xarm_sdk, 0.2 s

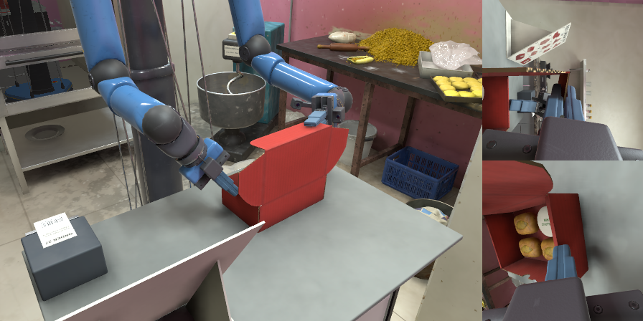R 532 -102 114, 21 58 -79, 3 -81 -59, 0. L 578 85 235, 44 -90 8, -17 0 98, 6. Base. Camera 1125 -506 604, -70 51 -50, 59 81 0
right.set_servo_cartesian([531.6, -101.9, 114.2, -143.3, -10.7, -5.6])
right.set_gripper_position(0)
left.set_servo_cartesian([578.3, 85.1, 235.1, 85.5, -9.0, 26.7])
left.set_gripper_position(50)
base.move(0.0, 0.0, 0.0)

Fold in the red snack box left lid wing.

right.set_servo_cartesian([531.4, -102.2, 106.7, -144.3, -10.4, -5.4])
left.set_servo_cartesian([583.0, 84.6, 225.8, 79.5, -21.6, 28.3])
left.set_gripper_position(2)
